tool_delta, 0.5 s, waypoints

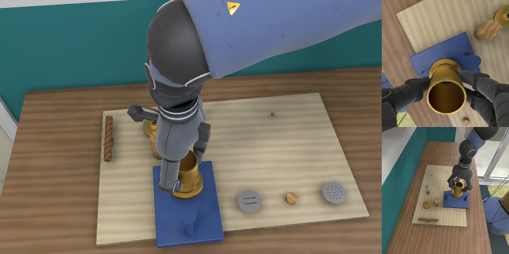R -23 601 343, 1 100 0, 36 -1 93, 44, tips 0 -34 177, 15 32 178, -15 33 178. Camera 1551, -1 81 59, 100 1 0

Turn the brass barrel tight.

R501501500500500615483t500514496i500490497m500486497
